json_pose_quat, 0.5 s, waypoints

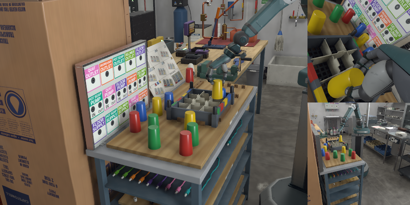R 469 -365 180, 0 0 -100, 73 -69 0, 40, tips 15 19 124, 24 73 125, 6 74 125. Base. Camera 1746 520 689, -63 -68 -37, -72 70 -5
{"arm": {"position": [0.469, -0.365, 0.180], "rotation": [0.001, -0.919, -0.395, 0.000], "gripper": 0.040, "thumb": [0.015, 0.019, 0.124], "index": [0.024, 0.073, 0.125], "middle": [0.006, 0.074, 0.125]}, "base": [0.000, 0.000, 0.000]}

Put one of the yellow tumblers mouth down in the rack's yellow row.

{"arm": {"position": [0.468, -0.365, 0.112], "rotation": [-0.003, -0.919, -0.395, 0.000], "gripper": 0.025, "thumb": [0.016, 0.029, 0.122], "index": [0.024, 0.068, 0.124], "middle": [0.006, 0.068, 0.124]}}
